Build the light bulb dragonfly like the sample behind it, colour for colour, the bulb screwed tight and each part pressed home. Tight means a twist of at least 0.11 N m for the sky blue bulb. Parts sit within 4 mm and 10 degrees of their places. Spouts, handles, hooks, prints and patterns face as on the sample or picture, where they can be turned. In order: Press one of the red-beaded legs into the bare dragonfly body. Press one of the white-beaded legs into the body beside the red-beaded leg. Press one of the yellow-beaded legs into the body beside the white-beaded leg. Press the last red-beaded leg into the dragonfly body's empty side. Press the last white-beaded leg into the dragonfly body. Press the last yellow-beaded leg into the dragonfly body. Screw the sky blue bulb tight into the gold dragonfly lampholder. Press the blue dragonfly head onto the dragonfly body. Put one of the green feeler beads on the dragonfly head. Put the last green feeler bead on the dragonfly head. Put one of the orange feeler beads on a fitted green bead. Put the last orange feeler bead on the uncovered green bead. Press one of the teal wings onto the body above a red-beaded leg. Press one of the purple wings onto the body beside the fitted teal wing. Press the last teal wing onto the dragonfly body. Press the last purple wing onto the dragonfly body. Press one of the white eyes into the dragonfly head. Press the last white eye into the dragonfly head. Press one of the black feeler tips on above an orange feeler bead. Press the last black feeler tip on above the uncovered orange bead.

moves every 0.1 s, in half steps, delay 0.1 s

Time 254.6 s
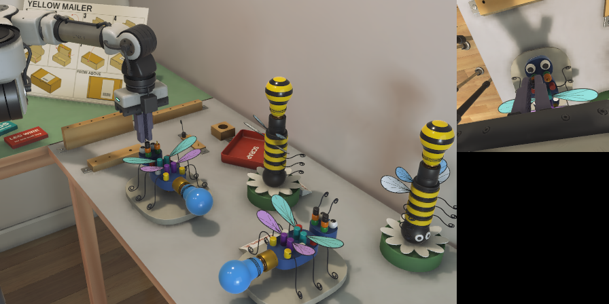C531 R453655520499600500581501559008e369599554

R504442514499502498500
R509432533500504500500
R517446565500508500500
R526474594500512500500e504492500
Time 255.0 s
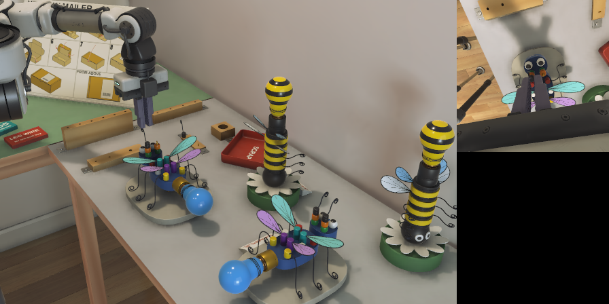C531 R454643525500600500582500557013e368594554

R532508615500514500500e508506503
R535538627500516500500e514524507
R536568629500518500500e527540510
R536588629502516499500e529544511
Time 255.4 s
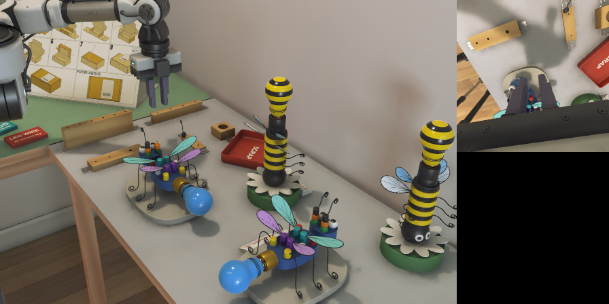C531 R461646549500600499588501548020e372599555

R534600625502516499500
R531600614502514499500
R524596588502512499500e533542504
R516586559504508498500e525534502
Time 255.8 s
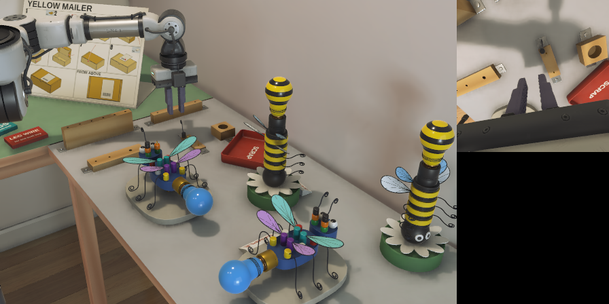C531 R468666573499600499592501538020e380608557

R509562529
R505536511
R501516502
hold
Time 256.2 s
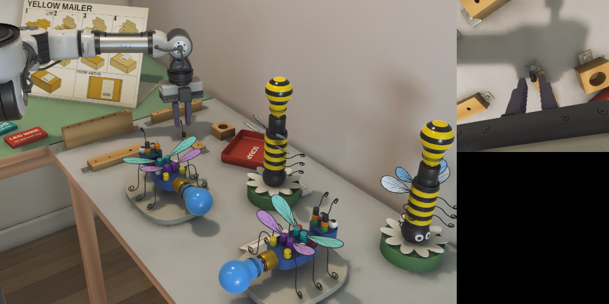C531 R470677579500600500593500536020e382612557

R500500500500500500500
R500500500
hold
R498500501
R499502503500500500488
R499506503
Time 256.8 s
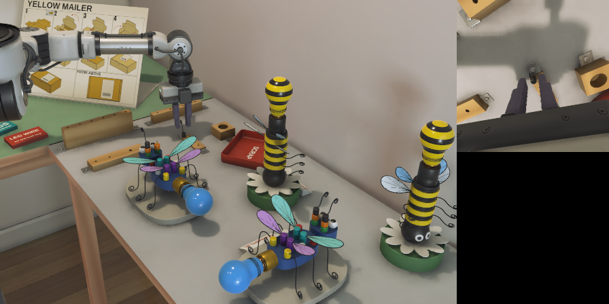C531 R470677579500600500593500536020e381612557

R500510500
R500510500
R500508500
R500510500
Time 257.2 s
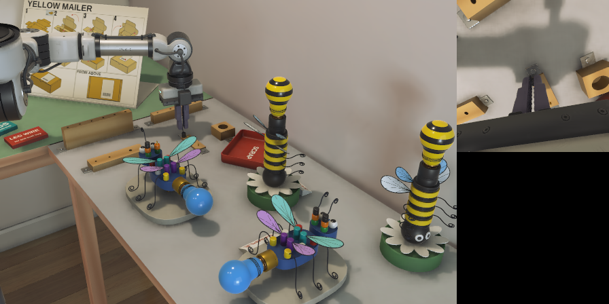C531 R470679579500600500593500536006e382613556

R500512500
R500512500
R500512500
R500500500
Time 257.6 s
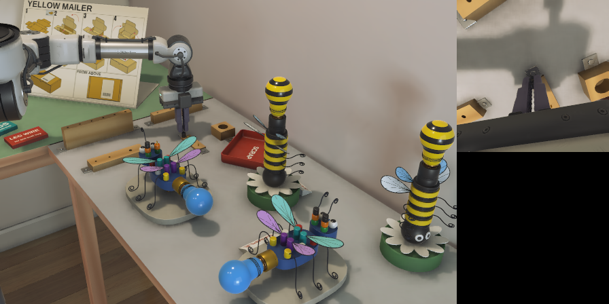C531 R470681579500600500593500536006e382614556

hold
hold
hold
hold
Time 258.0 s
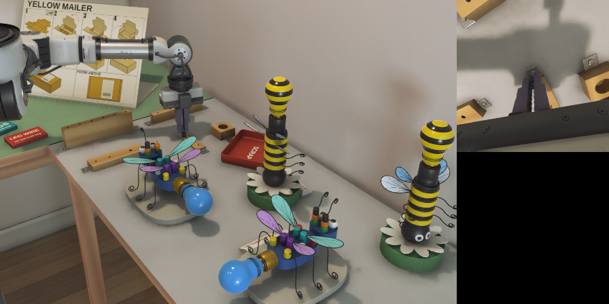C531 R470681579500600500593500536006e382615556

hold
R500500500500500500494
hold
hold
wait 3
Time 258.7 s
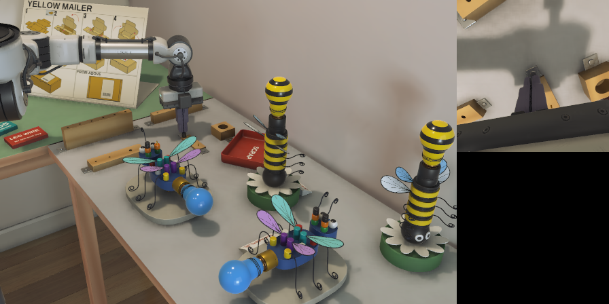C531 R470681579500600500593500536001e382614556

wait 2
R500490500
R498474496
R497444484500498500500
R493422466500496500500
R486408432500490500500e471456498
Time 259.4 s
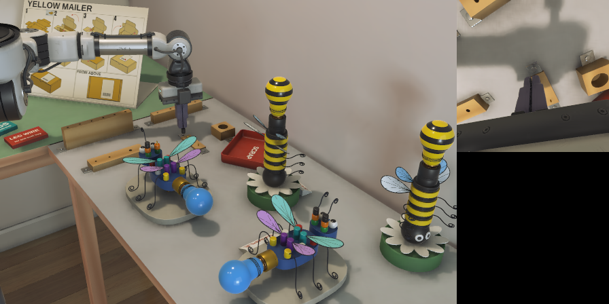C531 R469673577500600500593500537001e380610557

R480406401500486500500e465452496
R475416381498484501500e469458495
R473434371498482501500e473470495
R474460369498482501500e480484496
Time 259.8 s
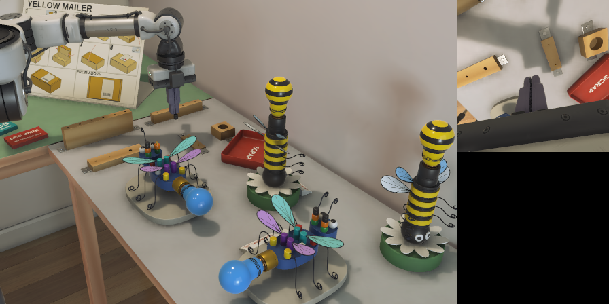C531 R465655556500600500589500546001e373602555

R475484370498482501500e490494498
R477498380498484501500e502500499
R481502398498486501500e507496501
R488502433498492501500
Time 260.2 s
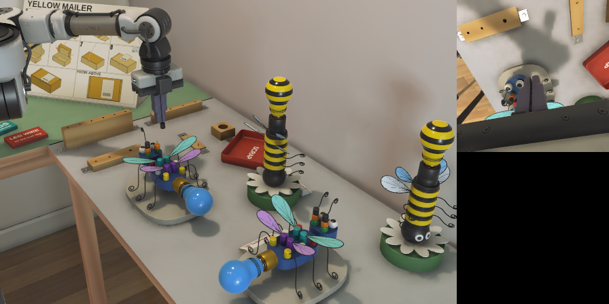C531 R459651531500600501583499556001e372600555

R494502463498496501500
hold
hold
R500500500
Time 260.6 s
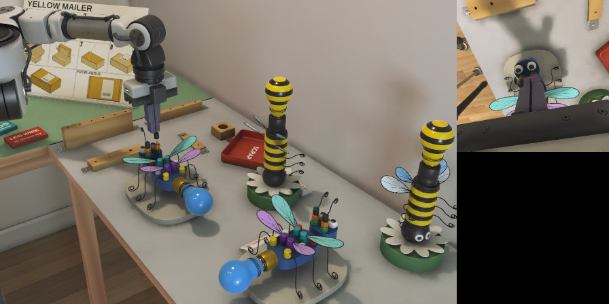C531 R458651524500600500581500559001e372600555

hold
hold
R502502499500498500500
R502506499500496500500
R500510500500496500500
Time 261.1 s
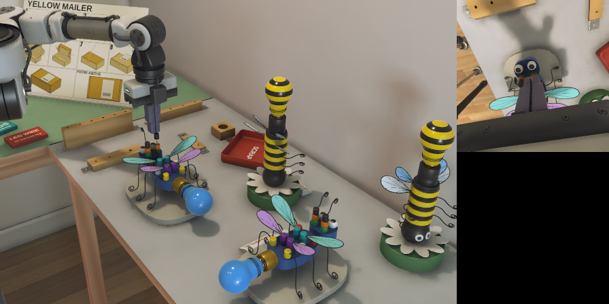C531 R458652524500600500580500560001e373600555

R500512500
R500512500
R500512500
R500512500
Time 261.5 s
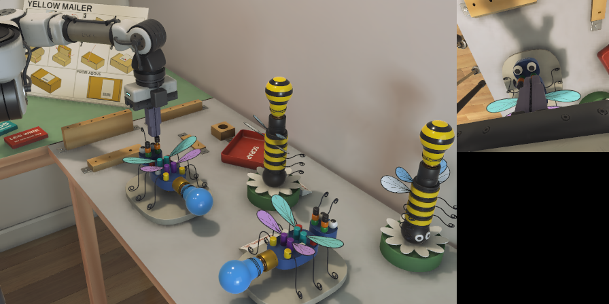C531 R458654524500600500580500560001e372602555

R502516499
R502516499
R502516499
R502520499
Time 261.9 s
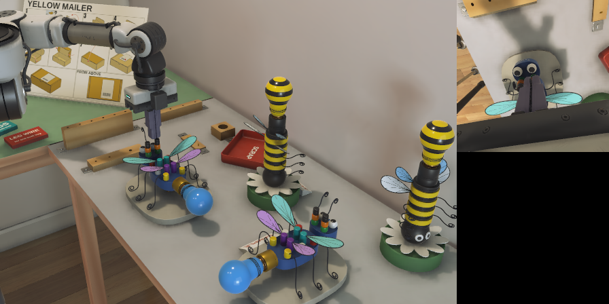C531 R458655524500600500580500560001e372602555

R502526499
R502530499
R501534497
R502502499
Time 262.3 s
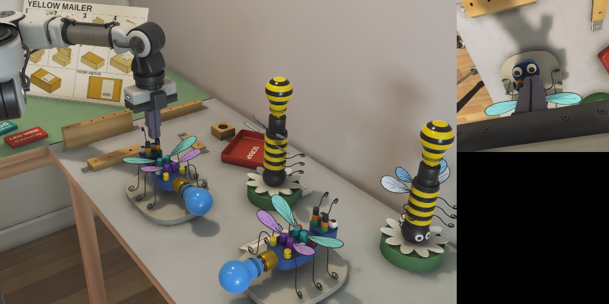C531 R458655524501600500580499560001e372603555

hold
hold
hold
hold
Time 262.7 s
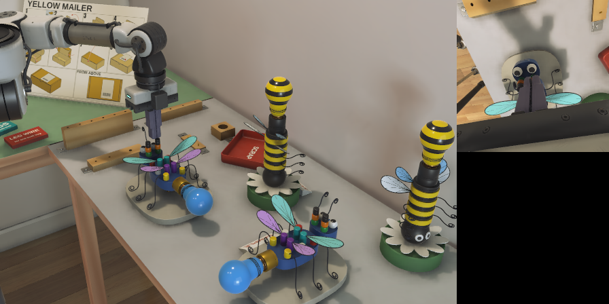C531 R458655524500600500580500560001e373603555

hold
R499500498
hold
R500502500
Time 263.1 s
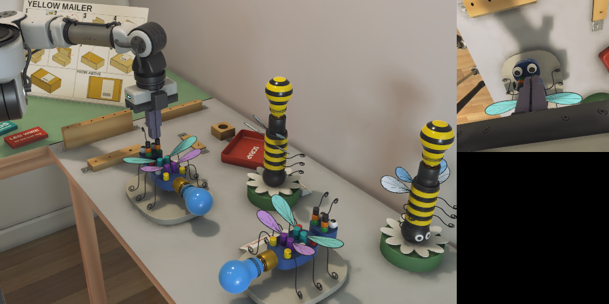C531 R458655524500600500580500560001e373603555

R500504500
R500506500
hold
hold
R500500500
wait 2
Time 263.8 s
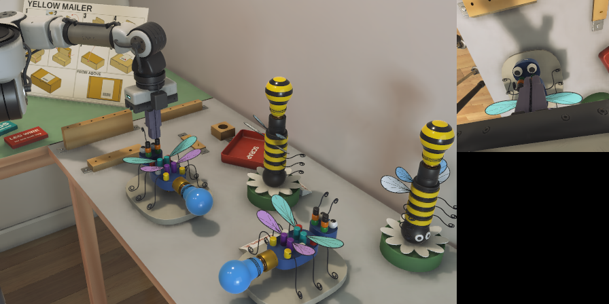C531 R458655524500600500580500560001e373603555

hold
R500500500500500500510
R500500500500500500508
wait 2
R500498500
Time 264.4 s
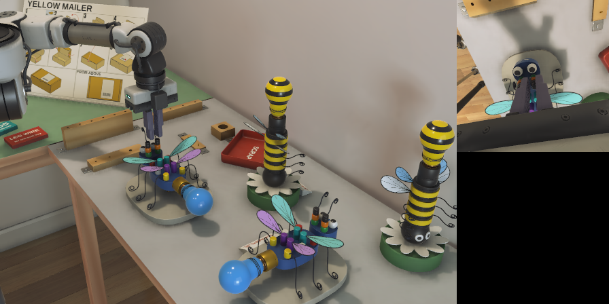C531 R458655524500600500580500560011e373603555

R500492500
R500478500
R500450500
R500424500500500500540
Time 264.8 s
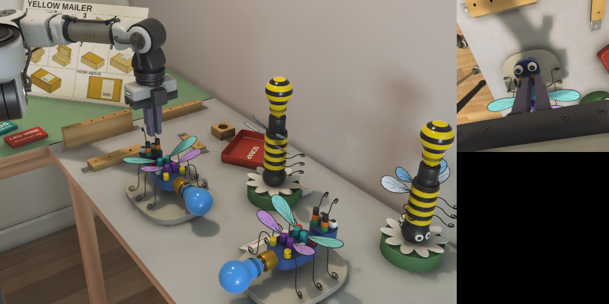C531 R458650524500600500580500560008e373600555

R498408501500500500540e504448498
R498406501500500500540e502434495
R500410500500500500540e497416488
R500424500500500500540e499428487
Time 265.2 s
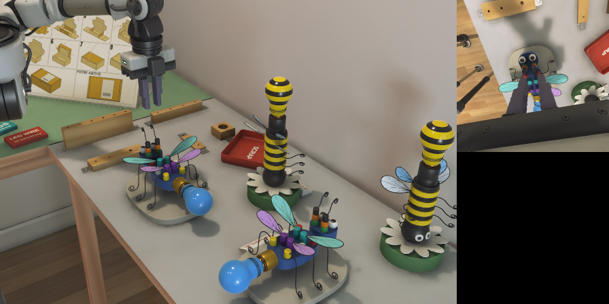C531 R458631524500600500580500560033e373587554

R500448500500500500540e500458491
R500474500498500501540
R501492502498500501540
R500498500500500500540
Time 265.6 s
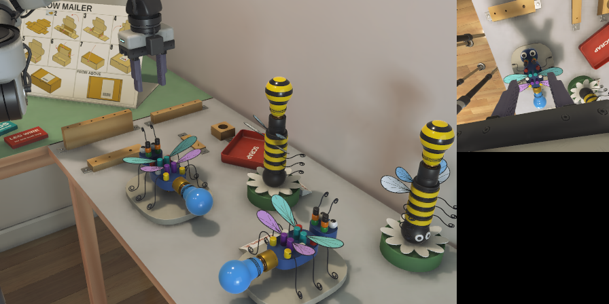C531 R458623524500600500580500560058e373581553

R500500500500500500540
R500500500500500500537
hold
R500502500
